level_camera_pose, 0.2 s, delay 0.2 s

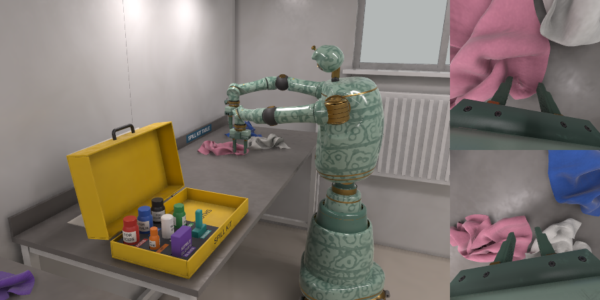R 50 553 2276, -1 100 -1, 72 1 70, 41. L 80 646 2076, 0 100 0, 92 0 -39, 51. Base. Camera 667, 0 30 96, 100 1 0
R512638819499600499572501570041 L520662769500600500592500461051 B500500500

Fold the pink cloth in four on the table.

hold
